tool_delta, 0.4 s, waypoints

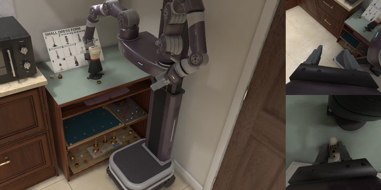R -304 1068 1836, 17 98 -13, -59 0 -80, 35. L 110 650 1016, -68 70 22, 32 1 95, 69. Base. Camera 1884, 4 58 81, 100 -7 0

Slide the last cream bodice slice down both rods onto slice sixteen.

R504496455498501508491 L500500500 B500500500
